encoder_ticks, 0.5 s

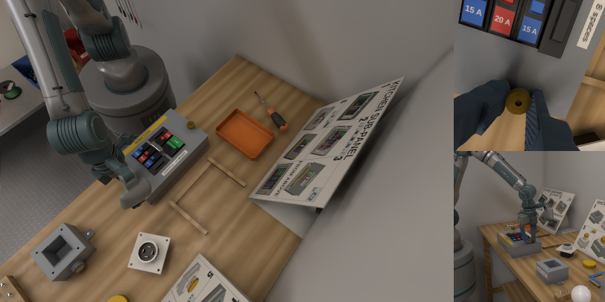R joints 34 18 114 5 43 49, 441 -265 82, 10 0 -100, 99 5 10, 23. Torso joints 103. Base. Camera 781 -261 713, -30 34 -89, 76 65 -1
2440,2252,3349,2102,2539,2609,23,103,0,0,2048

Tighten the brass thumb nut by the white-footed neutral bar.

2417,2248,3357,1992,2526,3445,0,103,0,0,2048
